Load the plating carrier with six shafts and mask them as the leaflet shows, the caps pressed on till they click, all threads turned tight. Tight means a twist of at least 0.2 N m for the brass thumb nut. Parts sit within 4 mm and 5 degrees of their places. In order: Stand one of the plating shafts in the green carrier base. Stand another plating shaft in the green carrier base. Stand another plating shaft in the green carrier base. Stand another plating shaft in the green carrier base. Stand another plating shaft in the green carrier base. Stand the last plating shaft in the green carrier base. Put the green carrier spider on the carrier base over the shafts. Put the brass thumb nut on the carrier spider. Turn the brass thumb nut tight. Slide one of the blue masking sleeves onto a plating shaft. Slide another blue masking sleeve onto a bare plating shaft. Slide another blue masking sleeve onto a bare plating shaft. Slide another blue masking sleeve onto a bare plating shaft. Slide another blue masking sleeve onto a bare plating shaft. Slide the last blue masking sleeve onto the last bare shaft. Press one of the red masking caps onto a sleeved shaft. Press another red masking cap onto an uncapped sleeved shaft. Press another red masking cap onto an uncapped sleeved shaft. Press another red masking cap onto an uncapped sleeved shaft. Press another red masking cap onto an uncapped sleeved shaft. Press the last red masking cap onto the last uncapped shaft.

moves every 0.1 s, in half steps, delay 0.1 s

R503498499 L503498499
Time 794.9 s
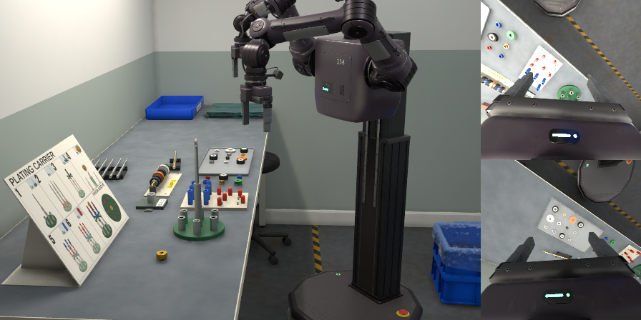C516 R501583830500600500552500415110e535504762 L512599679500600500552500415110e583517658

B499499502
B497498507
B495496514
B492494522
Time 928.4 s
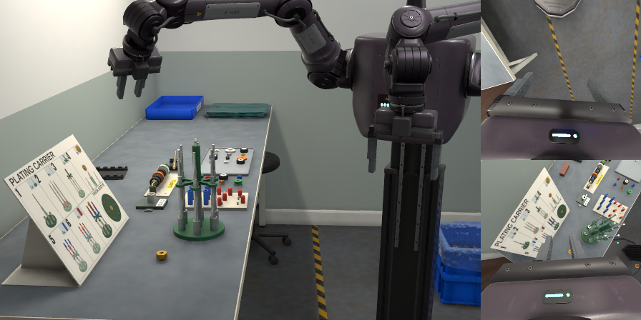C516 R432558590472583549587500550033e529505600 L578588518500600500588500453110e650506538

B546518468
B545518468
B543517470
B542517471
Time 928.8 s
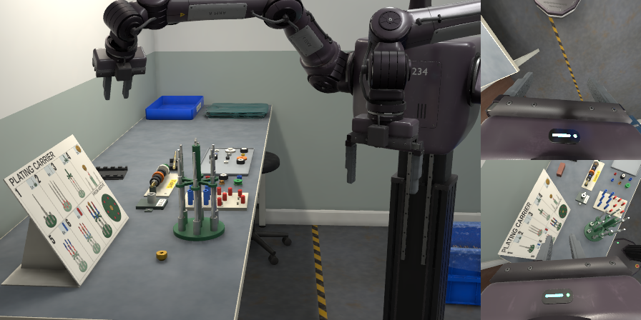C516 R425558588477583552591500541033e523505587 L563588502500600500583500445110e637506514

B540516472
B538516473
B536515475
B534514476
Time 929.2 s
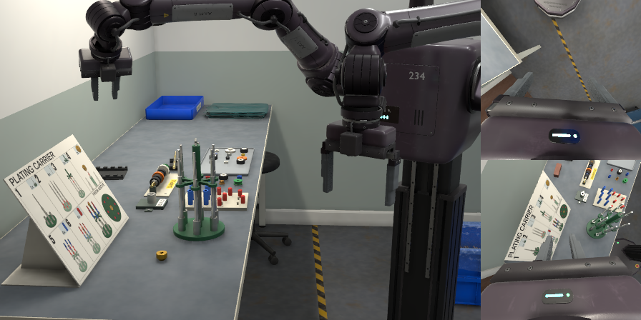C516 R419558586481583553594500533033e517505577 L550588488500600500579500438110e625506495

B532513478
B530512480
B527511481
B524510483
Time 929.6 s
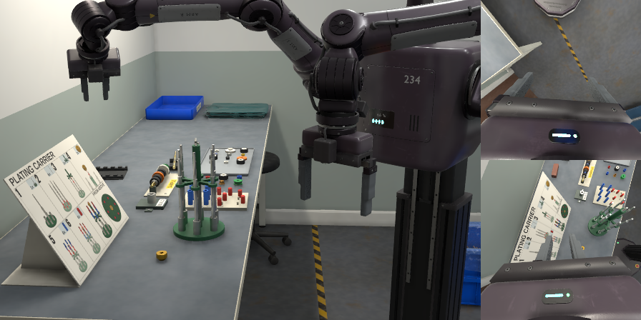C516 R414558584485583554596500527033e512505570 L539588479500600500574500433110e614506480

B522509485
B519508487
B516507488
B513506490
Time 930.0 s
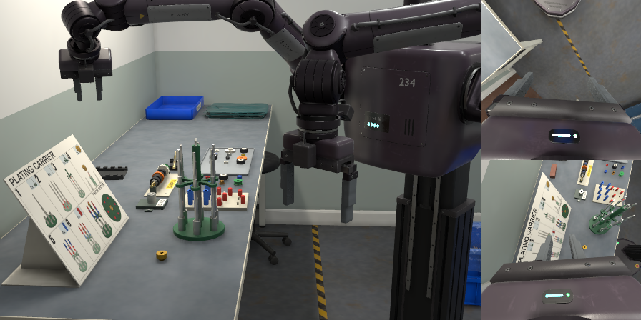C516 R411558584487583555597500523033e508505565 L531588473500600500571500430110e606506471

B511504493
B508503495
B505502496
hold
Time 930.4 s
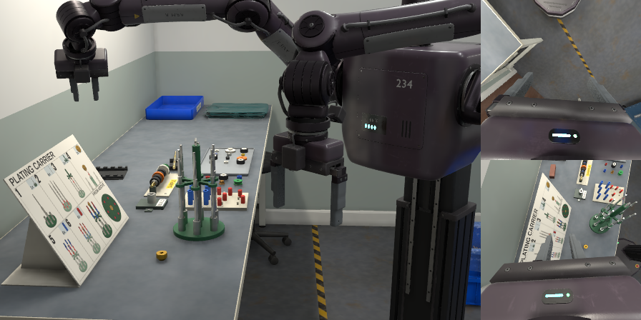C516 R410558584488583555598500521033e506505563 L528588471500600500570500429110e603506468

hold
hold
hold
R503498504499498497500
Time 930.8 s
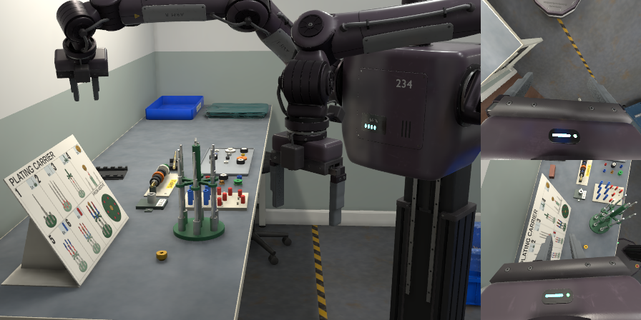C516 R410558584488583555598500521033e506505563 L528588471500600500570500429110e602506468

R500498509498492495500
R498496517497486492500
R499496524497480487500
R499496533498474483500
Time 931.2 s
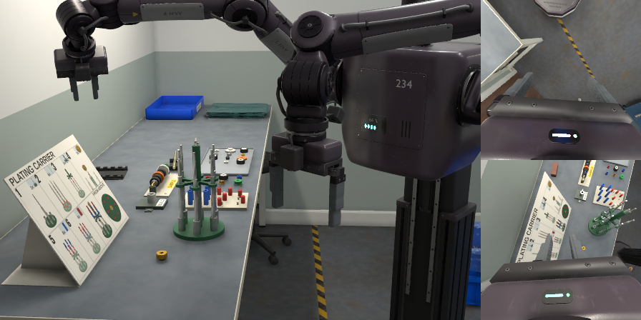C516 R409558587488584553595494531033e505504566 L528588471500600500570500429110e602506468

R498496539495470479500
R498496544493464478500e485492533
R497498550492458476500e489490535
R498500553492452476500e483494541
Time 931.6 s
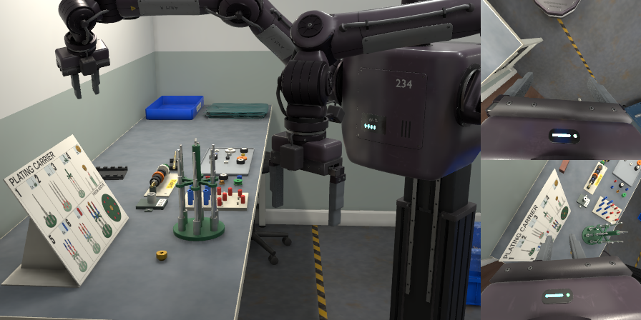C516 R408557597490588546581480556033e502502573 L527588471500600500570500429110e602506468

R501502555490448475500e481496546
R502506557489444474500e482496549
R503510560488438476500e481498553
R506512559487436477500e483500554
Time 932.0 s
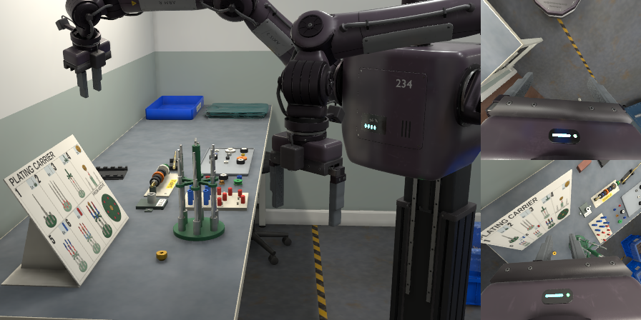C516 R407559610490594533545474586033e499500583 L528588471500600500570500429110e602506468

R509516556486434479500e484500557
R512518556485432481500e486502558
R514522552486432484500e486504558
R516524548484432487500e489508557
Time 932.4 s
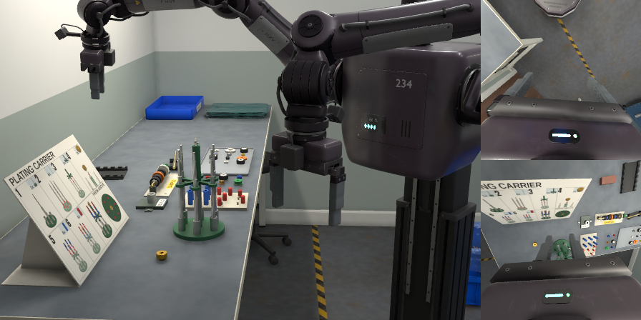C516 R408564622491598518493482598033e497499596 L528588471500600500570500429110e602506468

R517526545485432490500e489510555
R518526539485434494500e490512554
R518524534486438497500e492512550
R519526528485440499500e493514548
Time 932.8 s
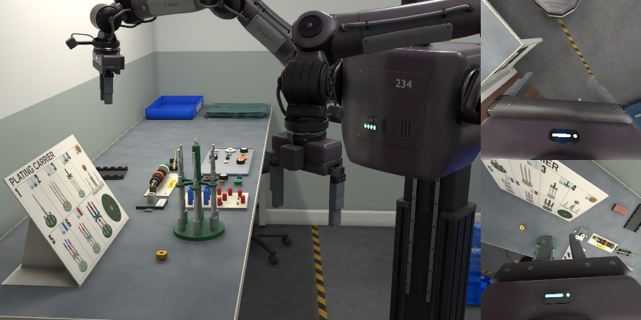C516 R411570631492600502445494584033e496501607 L528588471500600500570500429110e602506468

R519524523487446500500e493514544
R519522521487452503500e493514539
R516520517489456503500e496514534
R516518513491462504500
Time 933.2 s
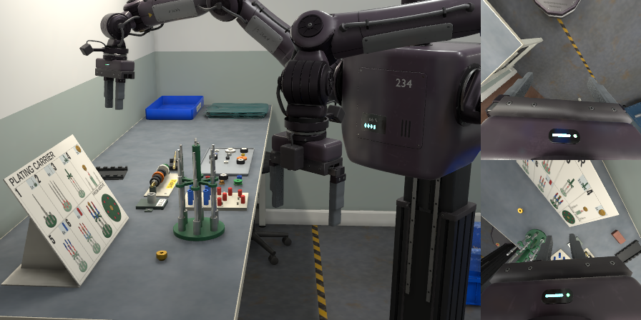C516 R415575636492599489418500557033e496503615 L528588471500600500570500429110e602506467

R514514507491470504500
R512510506494478504500
R509506505496486503500
R508502502497492501500
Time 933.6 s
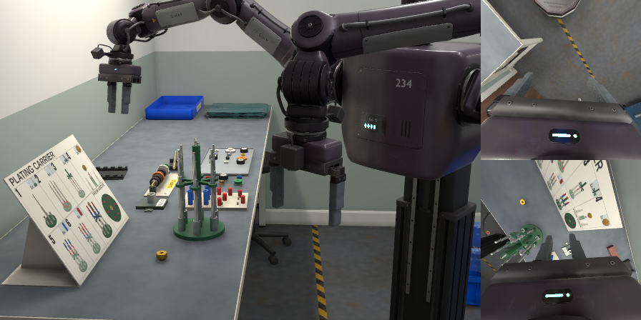C516 R416578637492598483409500541033e495504619 L528588471500600500570500429110e602506467

R506500501
hold
hold
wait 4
R510508489502498501512
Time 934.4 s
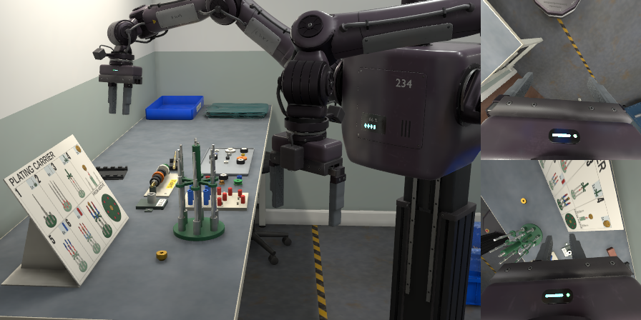C516 R417579637493598482408500540033e495505619 L528588471500600500570500429110e602506467

R515524479502494501500
R525544464504490500500
R534560452504486500500e488502422
R540574444505482498500e489508413
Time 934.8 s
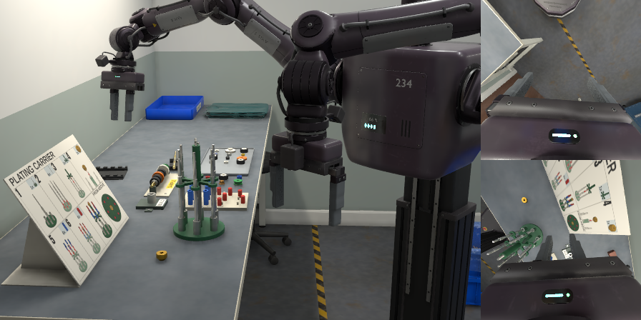C516 R420586632493598484406499535033e494504606 L528588471500600500570500429110e602506468

R543582439507480499500e487518408
R544584437507480499500
R544584437507482499500
R544584437507482499500
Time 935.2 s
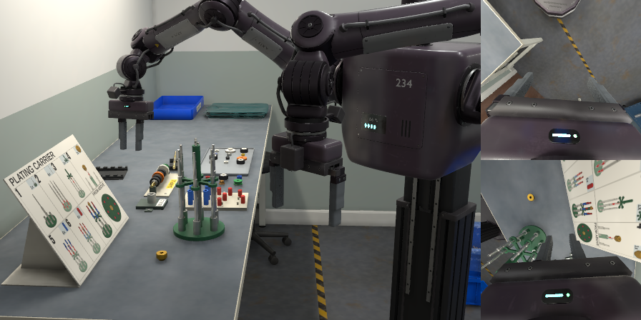C516 R429605618496599488402499521045e492508585 L528588471500600500570500429110e602506468

R544584437507480499500
R545584435507480499500
R544584437507480499500e509542435
R544582437507480499500e511542440
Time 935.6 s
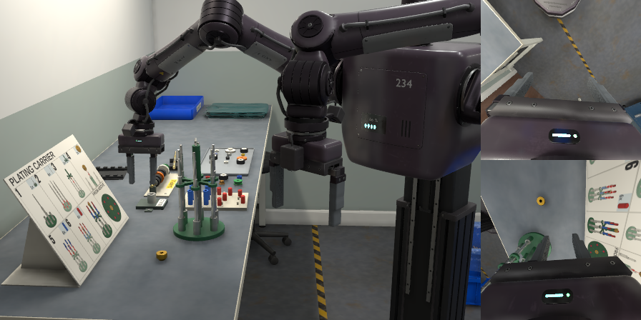C516 R438624604498600493400499506045e493518569 L528588471500600500570500429110e602506468

R543582439507482499500e512546441
R538580443507484499500
R535574450505484498500
R526562462503488499500
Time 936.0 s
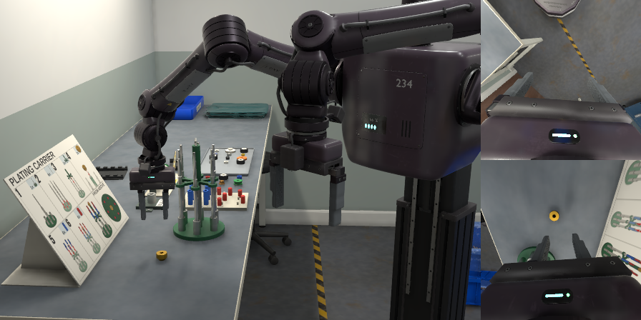C516 R446643591500600499400500492045e496528557 L528588471500600500570500429110e602506468

R517548475502494501500
R510530489
R504516497500498500500
R502506501
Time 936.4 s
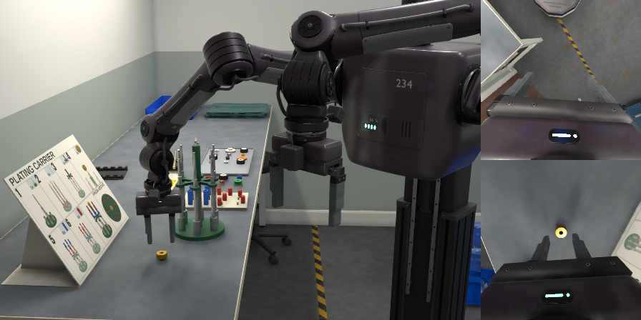C516 R449652586500600500401500487045e496533555 L528588471500600500570500429110e602506468

hold
hold
hold
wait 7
R502502501
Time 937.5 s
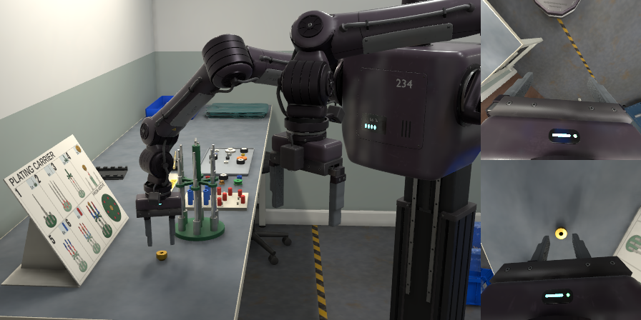C516 R449653586500600500401500487045e496533555 L528588471500600500570500429110e602506468

R502510501
R502520501
R502526501
R502530501
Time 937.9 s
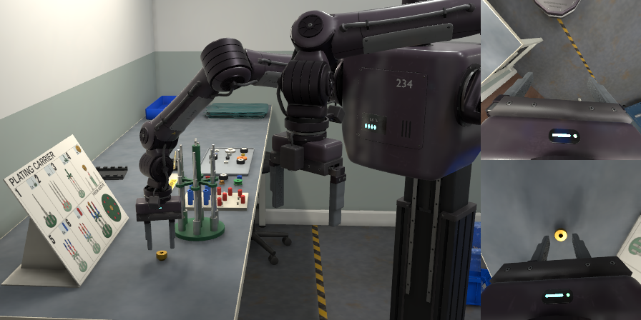C516 R449657586501600500401501487045e494537555 L528588471500600500570500429110e602506468

R502528501
R504522500
R504514500
hold
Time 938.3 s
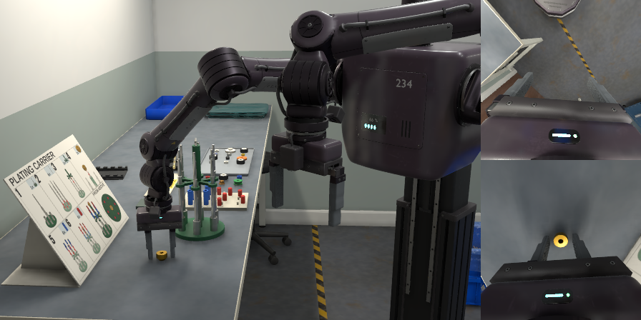C516 R449663586500600500401500487045e493541556 L528588471500600500570500429110e602506468

hold
R503498499500500500460
R503498499500500500460
R502498501500500500460
R502498501501500503460
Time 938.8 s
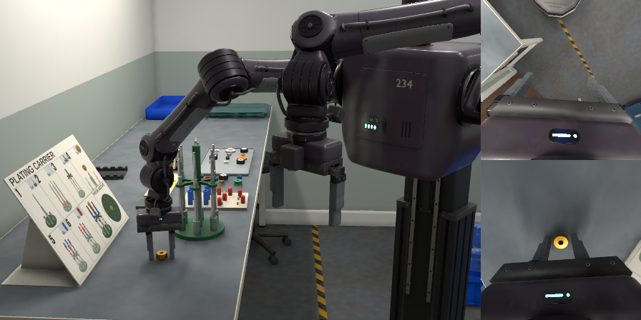C516 R449663586501600500401501487027e493541556 L528588471500600500570500429110e602506468

hold
R502498501500500500500
hold
hold
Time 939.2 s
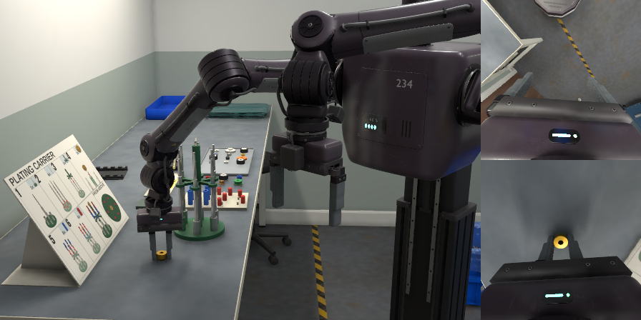C516 R449663586500600500401500487026e493541556 L528588471500600500570500429110e602506468

hold
hold
R503488499
R504474502
R506452505500498500500
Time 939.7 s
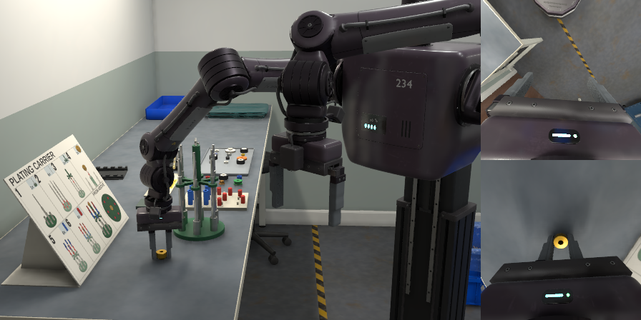C516 R449661587500600500401500487026e494539555 L527588471500600500570500429110e602506468

R509432514500494500500
R512414524500490500500
R515402532500486500500
R517396538500482500500
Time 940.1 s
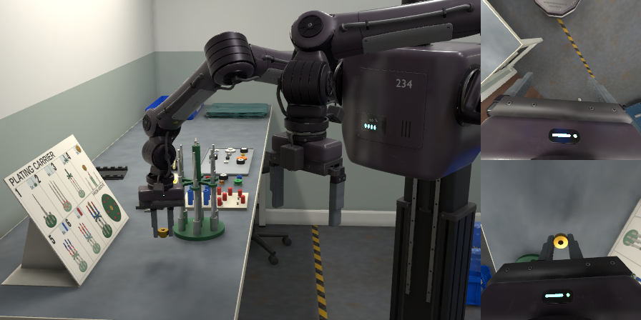C516 R451643591500600500402500480026e498529554 L528588471500600500570500429110e602506468

R517396540501482498500e523444503
R519396541501482498500e520446508
R519396541500480500500e522450509
R519394541500480500500
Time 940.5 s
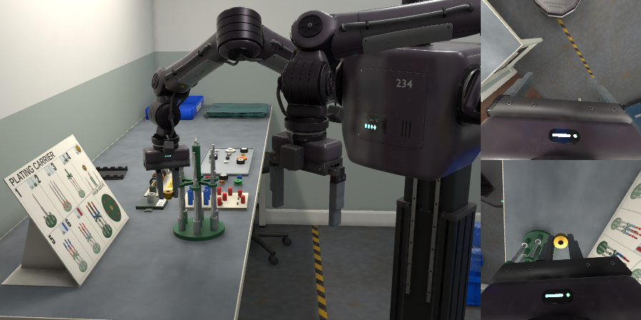C516 R454620600499600500406499465026e504517555 L528588471500600500570500429110e602506468

R520396544501482498500
R522402549501482498500
R523412557500482500500
R528426568500482500500e508456538
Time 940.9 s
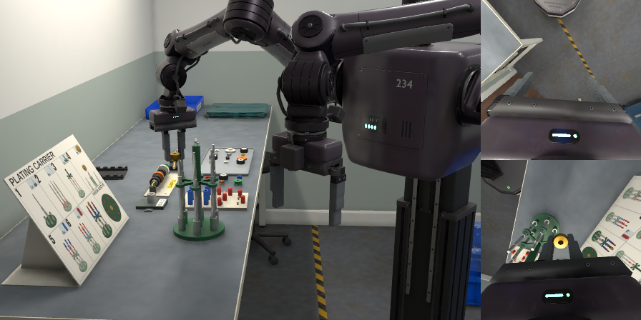C516 R458599611500600500412500452026e507508558 L528588471500600500570500429110e602506468

R533442580500482500500e504452549
R536458584500482500500e492470546
R533472580501484498500e483490536
R525488560501490498500
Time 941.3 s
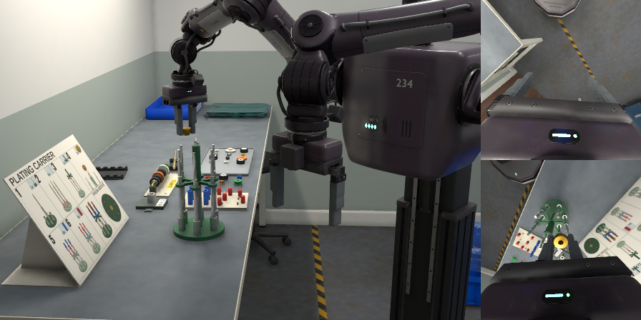C516 R465589629500600500419500441026e506501569 L528588471500600500570500429110e602506468

R517500538502494501500
R509506518502496501500
R506508505
hold
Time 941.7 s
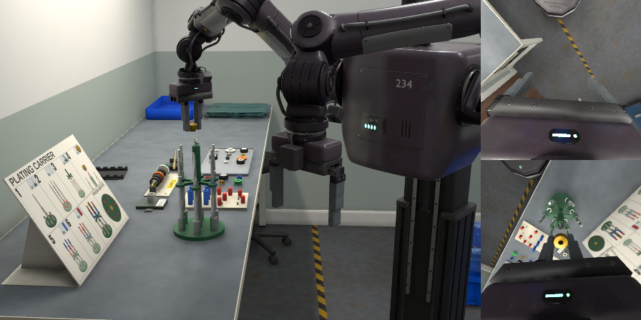C516 R467590634500600500421500438026e504502571 L528588471500600500570500429110e602506468

hold
hold
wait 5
R506500496
R508502493
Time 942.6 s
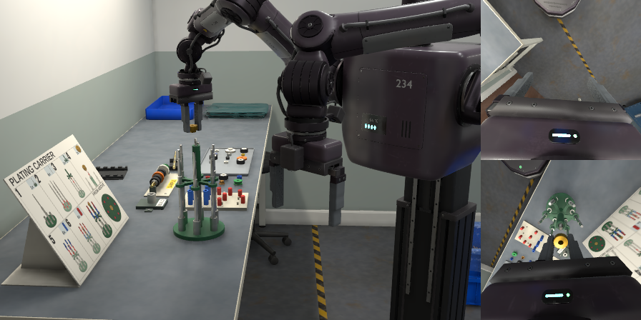C516 R467590634500600500421500439026e504502571 L528588471500600500570500429110e602506468

R510506489
R511510488
R510516489
R508520493
